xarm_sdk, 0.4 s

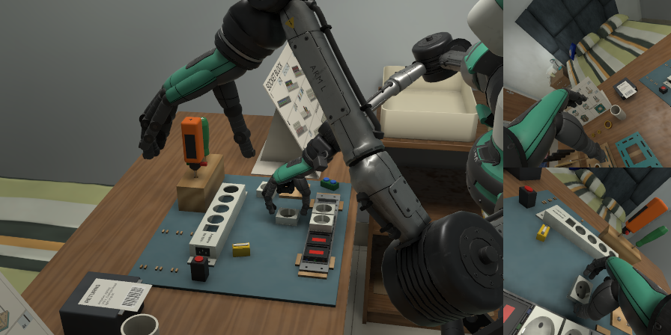R 473 -252 45, 0 0 -100, 100 -4 0, 59, tips 15 10 125, 24 83 126, 6 83 126, -10 40 66, -22 39 60. L 496 299 462, 1 -1 -100, -100 0 -1, 96, tips 15 12 123, 21 -106 124, 4 -106 125, -13 -107 122, -28 -104 102. Base. Camera 287 948 775, 20 -87 -45, -98 -20 -3
right.set_servo_cartesian([473.1, -252.3, 44.9, 179.7, -0.2, 87.5])
right.set_gripper_position(521)
right.move_thumb(15.2, 9.7, 124.6)
right.move_index(24.3, 83.5, 125.5)
right.move_middle(6.4, 83.5, 125.6)
right.move_ring(-10.3, 40.2, 65.9)
right.move_little(-21.6, 39.3, 59.6)
left.set_servo_cartesian([496.2, 299.0, 462.2, -179.7, -0.3, -89.9])
left.set_gripper_position(850)
left.move_thumb(15.1, 12.0, 123.1)
left.move_index(21.1, -105.7, 124.2)
left.move_middle(4.0, -106.2, 125.3)
left.move_ring(-12.5, -106.9, 121.6)
left.move_little(-28.1, -104.4, 102.2)
base.move(0.0, 0.0, 0.0)

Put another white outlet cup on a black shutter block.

right.set_servo_cartesian([473.1, -253.0, 32.8, 179.7, -0.2, 87.5])
right.set_gripper_position(509)
right.move_thumb(15.1, 9.9, 124.6)
right.move_index(23.8, 82.0, 125.5)
right.move_middle(6.3, 82.1, 125.6)
right.move_ring(-10.4, 40.4, 65.2)
right.move_little(-20.9, 39.5, 59.0)
left.set_servo_cartesian([496.3, 299.0, 462.1, -179.7, -0.3, -90.0])
base.move(0.0, 0.1, 0.0)
